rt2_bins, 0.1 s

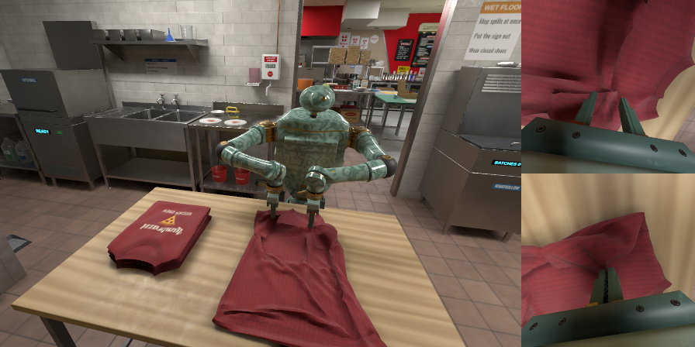R 509 -133 856, 0 1 -100, -100 -5 0, 3. L 517 32 853, 1 1 -100, -100 3 -1, 40. Base. Camera 1360 -25 1467, -88 -17 -43, -20 98 2

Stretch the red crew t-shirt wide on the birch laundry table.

0 128 128 128 128 128 128 253 128 127 123 128 128 128 163 128 128 128
